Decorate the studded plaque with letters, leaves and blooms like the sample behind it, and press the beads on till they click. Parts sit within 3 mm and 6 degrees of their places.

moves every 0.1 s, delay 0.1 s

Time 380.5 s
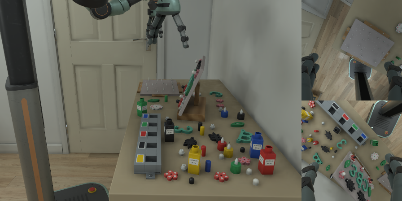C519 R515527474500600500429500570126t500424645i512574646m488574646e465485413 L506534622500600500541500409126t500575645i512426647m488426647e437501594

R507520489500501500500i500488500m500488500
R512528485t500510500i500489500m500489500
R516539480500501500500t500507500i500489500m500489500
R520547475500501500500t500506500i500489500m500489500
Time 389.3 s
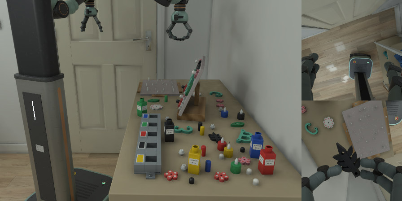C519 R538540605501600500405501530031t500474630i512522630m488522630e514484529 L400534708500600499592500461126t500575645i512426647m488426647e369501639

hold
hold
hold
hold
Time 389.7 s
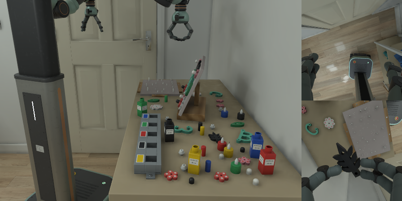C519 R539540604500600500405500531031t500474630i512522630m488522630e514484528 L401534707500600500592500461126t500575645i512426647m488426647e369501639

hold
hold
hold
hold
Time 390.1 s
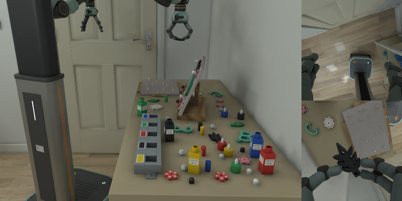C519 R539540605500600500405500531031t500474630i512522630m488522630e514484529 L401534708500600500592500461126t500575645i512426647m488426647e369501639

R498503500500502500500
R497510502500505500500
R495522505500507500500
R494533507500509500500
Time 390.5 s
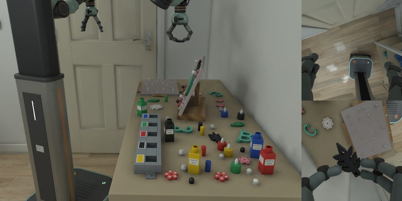C519 R538543605500600500406500535031t500474630i512522630m488522630e512486529 L401534707500600500592500461126t500575645i512426647m488426647e369501639

R491545510500510501500
R489553512500510501500
R487559512500508501500
R488560510501505500500
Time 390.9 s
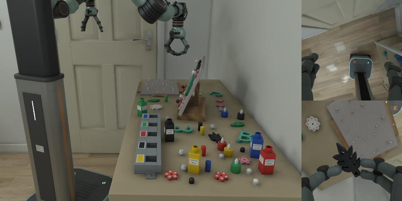C519 R535563610498600500412499547031t500474630i512522630m488522630e502500537 L401534707500600500592500461126t500575645i512426647m488426647e369501639

R490561508
R493558505
R496549502500500500500
R497539500
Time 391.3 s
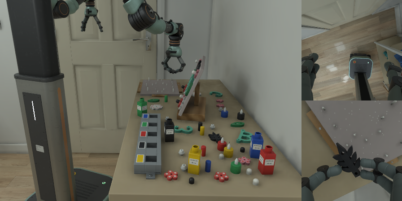C519 R532588613497600500413498550031t500474630i512522630m488522630e491509547 L401534707500600500592500461126t500575645i512426647m488426647e369501639

R499525500
R499515499
R499506499
hold
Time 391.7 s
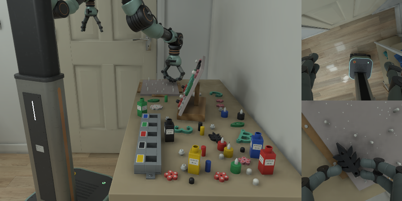C519 R532599613497600500413498550031t500474630i512522630m488522630e488511554 L401534708500600500592500461126t500575645i512426647m488426647e369501639

hold
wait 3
R500498500
hold
R500498500
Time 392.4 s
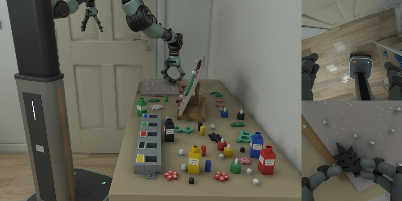C519 R532599613497600500413498550031t500474630i512522630m488522630e488511554 L401534707500600500592500461126t500575645i512426647m488426647e369501639

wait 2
R499500500499500496500t500505498i500498499m500498499
R498501500498499494500
R497502500499499495500
R498502500
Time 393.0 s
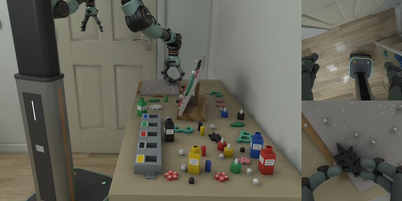C519 R532599613502600499413502549031t500474630i512522630m488522630e486512554 L401534707500600500592500461126t500575645i512426647m488426647e369501639

R499503499
R499502499
hold
hold
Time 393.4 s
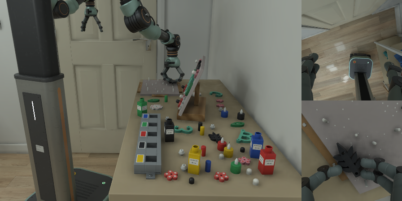C519 R532601613504600499413504549031t500475630i512523630m488523630e486512555 L401534707500600500592500461126t500575645i512426647m488426647e369501639

hold
hold
R499501499
R500504499501500501500
R499504499
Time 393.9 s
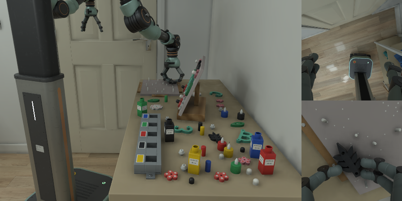C519 R532601613503600499413504549031t500475630i512523630m488523630e485512555 L401534707500600500592500461126t500575645i512426647m488426647e369501639

R499502499
R499500500
hold
hold
Rt500502500i500498500m500499500
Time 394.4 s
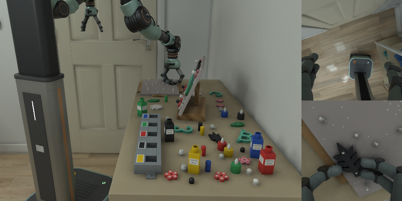C519 R532602613503600499413503549031t500475630i512523630m488523630e486512556 L401534707500600500592500461126t500575645i512426647m488426647e369501639

R499498499t500500501i500499500m500499500
Rt500498500i500502500m500502500
Rt500497500i500503500m500503500
Rt500496499i500504500m500504500
Rt500494499i500506500m500506500
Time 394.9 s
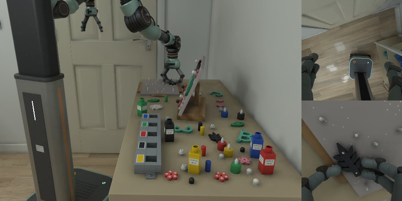C519 R532602613503600499413503549036t500472630i512525630m488525631e486512555 L401534707500600500592500461126t500575645i512426647m488426647e369501639

Rt500496500
Rt500498500i500504500m500504500
R499496500
R499492500
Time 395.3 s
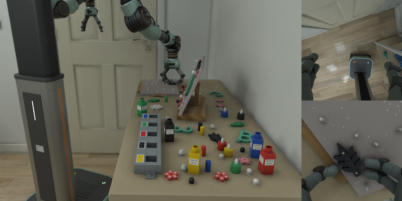C519 R532602613503600499413502549045t500467630i512530630m488530631e486512555 L401534707500600500592500461126t500575645i512426647m488426647e369501639

R500485500500502500500m500501500
R502478500500505500500
R507469501500513500500
R514462502500521500500
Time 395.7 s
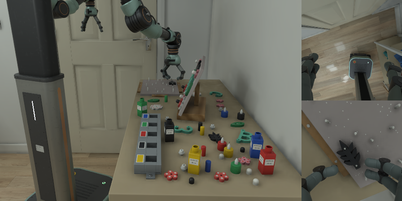C519 R533596614503600499416503554046t500468630i512530630m488531631e487511553 L401534707500600500592500461126t500575645i512426647m488426647e369501639

R521455502500527501500
R525450501501529501500
R530447499501529501500
R530450496501527501500
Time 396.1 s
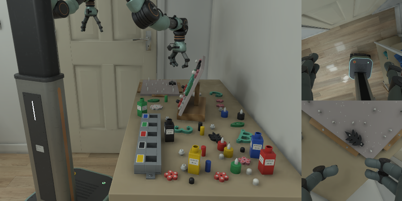C519 R542577614502600499442502581046t500468630i512530630m488531631e495507550 L401534708500600500592500461126t500575645i512426647m488426647e369501639

R531451495501526501500
R529454494501525501500
R525461494500522500500
R519470494500519500500
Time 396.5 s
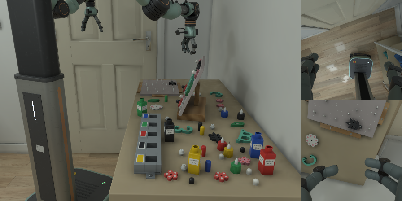C519 R555558612500600500475500597046t500468630i512530630m488531631e506498548 L401534707500600500592500461126t500575645i512426647m488426647e369501639

R512481496500514500500
R506489498500509500500
R501495499500504500500
hold
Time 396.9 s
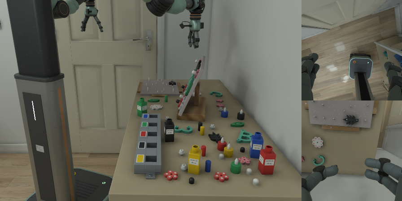C519 R560551611500600500492500600046t500468630i512530630m488531631e510493549 L401534707500600500592500461126t500575645i512426647m488426647e369501639

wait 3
R498499499
R497500499
hold
hold
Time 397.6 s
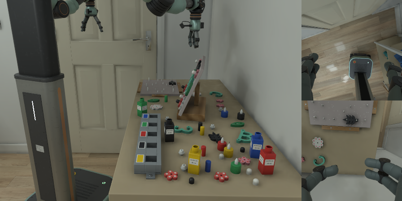C519 R560551611500600500493500600046t500468630i512530630m488531631e510493548 L401534707500600500592500461126t500575645i512426647m488426647e369501639

hold
B498498498
B492493491
B484484481
B475476471
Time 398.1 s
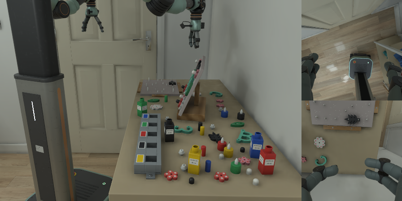C519 R561551607500600500494500600046t500468630i512530630m488531631e510493546 L404534706500600499591500459126t500575645i512426647m488426647e370501638

B466468463
B459463455
B453458449
B450456445
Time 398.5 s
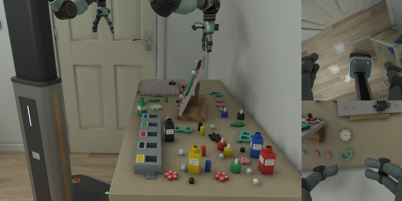C519 R572551568500600500506500600046t500468630i512530630m488531631e515493516 L427534683500600500586500449126t500575645i512426647m488426647e384502622

B449455444
B449455443
B450455443
B453458448
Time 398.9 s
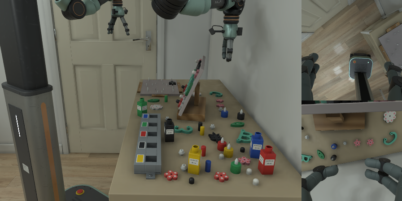C519 R580551510500600500522500598046t500468630i512530630m488531631e515493470 L456534648499600500577500436126t500575645i512426647m488426647e403501596

B459464454
B465468460
B474475469
B482483479
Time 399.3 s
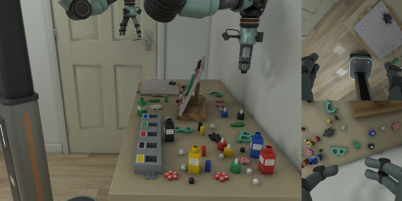C519 R579551464500600501534499594046t500468630i512530630m488531631e509493431 L474533616499600500568501427126t500575645i512426647m488426647e416501571

B491492489
hold
hold
hold
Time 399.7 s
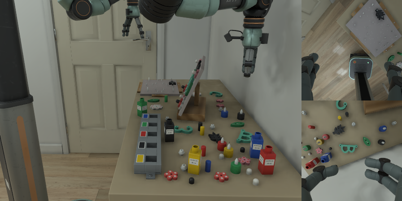C519 R578551455500600500537500593046t500468630i512530630m488531631e506493420 L477534611500600500566500425126t500575645i512426647m488426647e419501564

hold
hold
hold
hold
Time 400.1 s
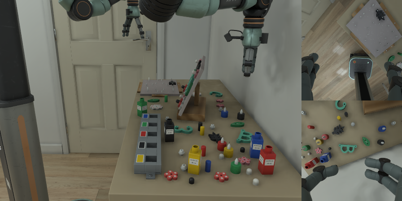C519 R578551455500600500537500593046t500468630i512530630m488531631e506493420 L477534611500600500566500425126t500575645i512426647m488426647e419501563

hold
hold
hold
R498500499500503500500
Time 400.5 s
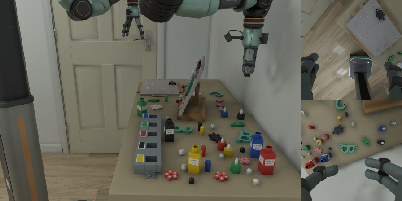C519 R578551455500600500537500593046t500468630i512530630m488531631e506493420 L477534611500600500566500425126t500575645i512426647m488426647e419501563

R496504498500507500500
R492515496500514500500
R487526495500520500500
R482538494500525500500
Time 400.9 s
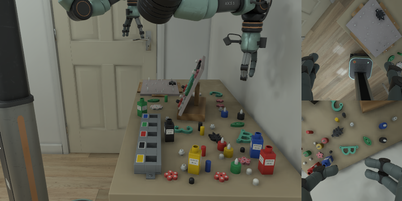C519 R577556454500600500549500587046t500468630i512530630m488531631e505494420 L477534610500600500566500425126t500575645i512426647m488426647e419501563

R478547493500529499500
R474553493500531499500
R472553492500532500500
R471552493500532500500
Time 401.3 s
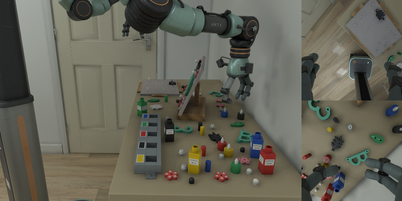C519 R568576451500600500580500560046t500468630i512530630m488531631e498500418 L477534611500600500566500425126t500575645i512426647m488426647e419501563

R471549494500532499500
R475541495500529499500
R480533496500525500500
R488521498500518500500
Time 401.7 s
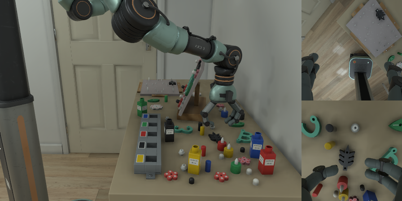C519 R557595449500600500598500520046t500468630i512530630m488531631e490506420 L477534611500600500566500425126t500575645i512426647m488426647e419501563

R494511500500511500500
R498504500500505499500
hold
hold
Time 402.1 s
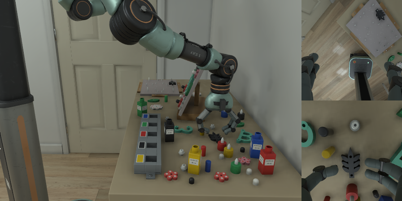C519 R555600449500600500600500506046t500468630i512530630m488531631e488507422 L477534611500600500566500425126t500575645i512426647m488426647e419501563

hold
R498498500500500500500
hold
R499502499
R499506497
R498509498
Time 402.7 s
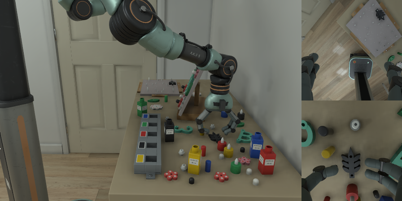C519 R555601448500600500600500506046t500468630i512530630m488531631e488508422 L477534611500600500566500425126t500575645i512426647m488426647e419501563

R498509499
R499507500
R499504500
R499502500
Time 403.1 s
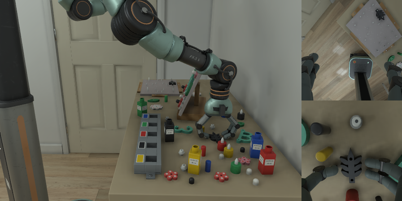C519 R555605448500600500600500507046t500468630i512530630m488531631e489508424 L477534611500600500566500425126t500575645i512426647m488426647e419501563

hold
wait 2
Rt500504500i500495500m500495500
hold
Rt500506500
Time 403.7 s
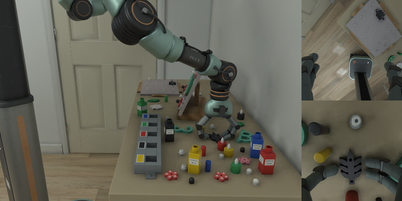C519 R555605448500600500600500507045t500468630i512530630m488530630e489508425 L477534611500600500566500425126t500575645i512426647m488426647e419501563

Rt500505500i500495500m500495500
Ri500495500m500495500
Rt500503500m500495500
Rt500499500i500499500m500501500
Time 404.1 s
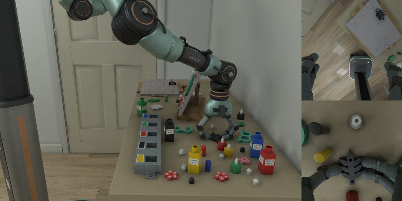C519 R555605448500600500600500507034t500474630i512524630m488524630e489508425 L477534611500600500566500425126t500575645i512426647m488426647e419501563

Rt500501498i500499499m500499499
Rt500502498i500498499m500498499
hold
R498497500t500504499i500496499m500496499
